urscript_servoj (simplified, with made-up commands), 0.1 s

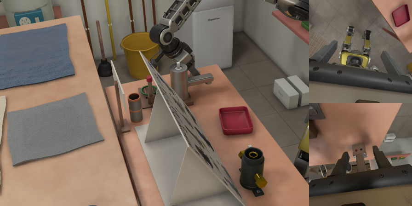R joints -38 113 5 84 123 -90 12, 284 -497 32, -50 17 -85, -33 -95 0, 60. L joints 149 17 -97 93 -34 98 -103, 278 17 364, 0 0 -100, 0 -100 0, 110. Torso joints 377. Base. Camera 1273 350 855, -55 -59 -59, -69 72 -8
right: servoj([-0.6687, 1.9779, 0.0832, 1.4631, 2.1496, -1.5653, 0.2170])
right: rq_move(117)
left: servoj([2.5927, 0.2968, -1.6903, 1.6317, -0.5877, 1.7066, -1.7986])
left: rq_move(0)
set_torso([0.377])
set_base([0.000, 0.000, 0.0000])

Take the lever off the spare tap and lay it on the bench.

right: servoj([-0.9032, 2.0547, 0.1803, 1.3291, 2.2560, -1.6362, 0.1364])
set_base([0.000, 0.000, 0.0001])
